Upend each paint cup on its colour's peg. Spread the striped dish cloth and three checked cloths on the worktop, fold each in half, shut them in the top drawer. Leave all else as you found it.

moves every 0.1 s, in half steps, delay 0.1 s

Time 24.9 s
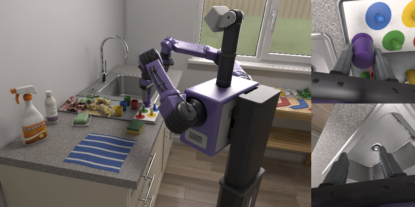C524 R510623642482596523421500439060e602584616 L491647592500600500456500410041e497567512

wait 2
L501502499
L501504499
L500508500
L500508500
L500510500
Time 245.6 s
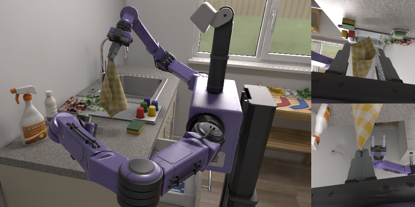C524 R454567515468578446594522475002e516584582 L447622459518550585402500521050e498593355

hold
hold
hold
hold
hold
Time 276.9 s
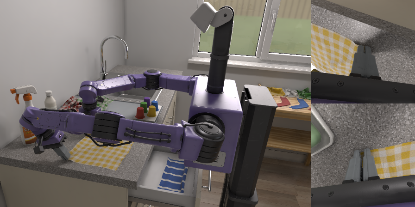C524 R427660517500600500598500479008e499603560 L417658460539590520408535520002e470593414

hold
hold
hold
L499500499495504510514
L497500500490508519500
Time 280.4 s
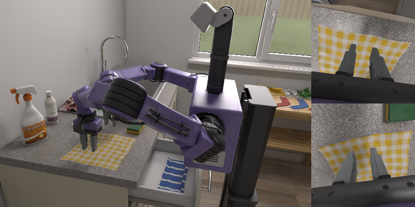C524 R453645509500600501598500479030e506596573 L441645457500600500402500521030e485561392

R499546499500504500500 L494548508500504500500
R499552499 L493554507
R499554499499504501500 L494556508501504501500
R499548499 L495550507
R499540499 L497540505
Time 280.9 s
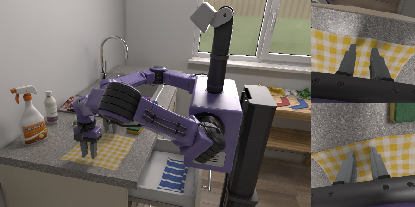C524 R452655509500600500597500476030e506601573 L440655459500600500403500523030e482564395

R500526500500502500500 L498524504500502500500e490516504
hold
L500504500
hold
hold
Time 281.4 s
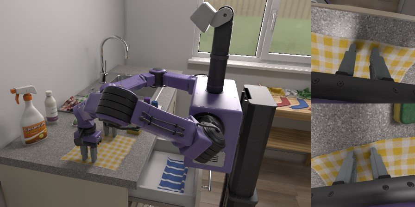C524 R452659508500600500597500475030e506604573 L440659459500600500403500525030e480567396

R500500500
R500502500 L500502500
R500506500 L500504500
R501508499
R501508499
R500508500 L500502500
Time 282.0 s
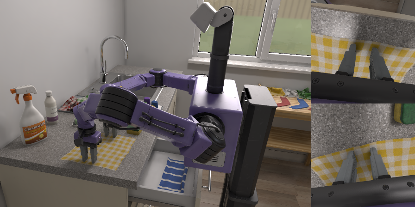C524 R452660508500600500597500475030e506605573 L440660459500600500403500525030e480568396

R500508500 L500504500
R500510500
R500508500500500500495 L500504500500500500496
hold
L499504501
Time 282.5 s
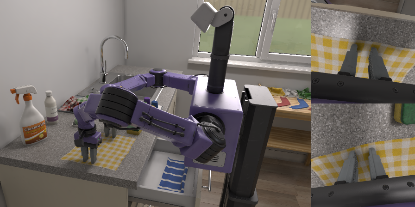C524 R453660508500600500597500475025e506605573 L440660459500600500403500525026e480568396

R500506500
L499504501
hold
hold
R500508500 L500506500
hold
hold
R500506500 L500504500500500500500
hold
hold
R500508500 L500506500
hold
R500506500
hold
hold
R500508500 L500504500
hold
hold
R500506500 L499506501
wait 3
R500508500 L500504500
hold
hold
L499506499
hold
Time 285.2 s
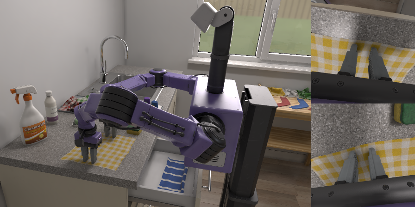C524 R453660508500600500597500475025e506605573 L440660459500600500403500524026e480568396

R500506500
hold
hold
R500508500
L500504500
hold
L500506500
hold
R500506500
hold
hold
R500508500
L500504500
hold
hold
R500506500 L499506499
hold
hold
R500508500
hold
R500508500499500499496 L500506500500500500494
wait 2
R497506500500500500500
R497508500500500500495 L497504500500500500496
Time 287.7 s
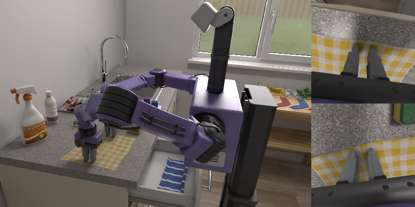C524 R453660508500600500597500475021e506605573 L440660459500600500403500524020e480568396

hold
L497506500
R499506501
R499506501500500500495 L499506499500500500495
R499508501
hold
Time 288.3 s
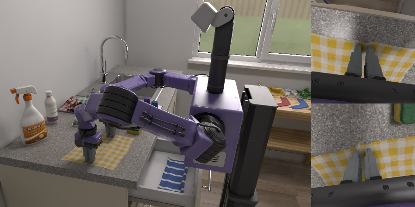C524 R453660508500600500597500475012e506605573 L440660460500600500403500524012e480567396

hold
R499508501500500500494 L497506500500500500494
R499508501500500500494 L497506500500500500494
R499508501499500499495
hold
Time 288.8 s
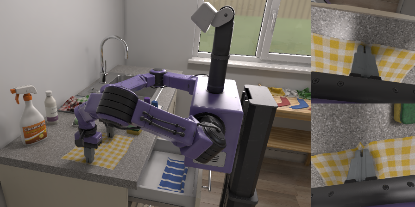C524 R453660508499600500597501475003e506605573 L440660459499600500403499524002e480567396

hold
hold
hold
hold
hold
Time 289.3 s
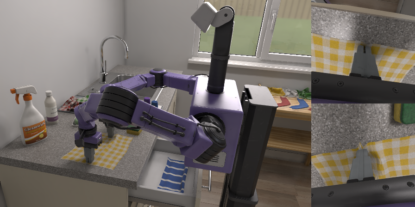C524 R453660508500600500597500475000e506605573 L440660460499600500403499524002e480567396

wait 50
R499496501501500499520 L497494500499500499518
R499486501 L497484500
R499474501 L497472500500502497500
R499468501500500500532 L500468500501502499532
L500474500
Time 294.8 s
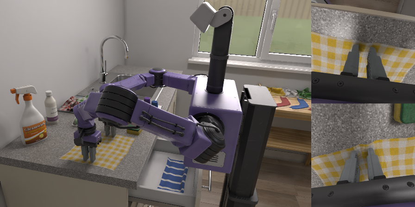C524 R452659508501600500597499475020e506604573 L439659460500600500403501525020e480567396

R501488501
R499496501
hold
R499500501
L501500501
